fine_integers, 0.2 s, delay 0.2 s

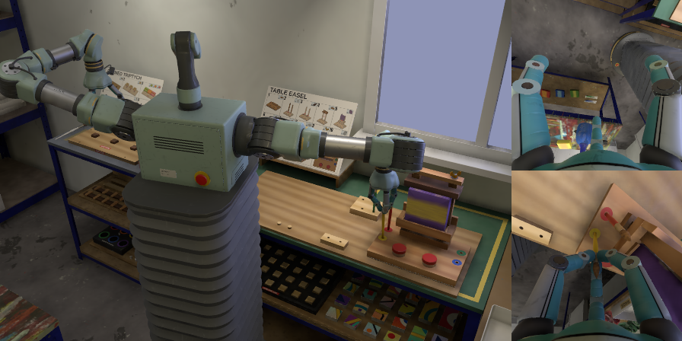R 313 -536 162, -1 -10 -100, -24 -97 10, 3, tips 0 -11 146, 8 4 146, -8 4 146. L 243 459 441, 0 0 -100, 48 -88 0, 142, tips 0 82 147, 71 -41 147, -71 -41 147. Base. Camera -1136 -600 1131, 81 29 -50, 32 -95 -3
31347,-53562,16221,30219,-3652,-42,333,0,-1107,14580,790,406,14615,-804,411,14646,24309,45934,44084,30421,7715,-19,14210,0,8199,14658,7111,-4102,14653,-7107,-4099,14655,0,0,0

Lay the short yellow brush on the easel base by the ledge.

30952,-54433,15255,30218,-3659,-47,0,0,-25,13993,-333,-384,13902,401,-389,13913,24289,45919,44093,30414,7713,-26,14210,0,8201,14656,7112,-4102,14652,-7112,-4101,14653,0,-1,-1
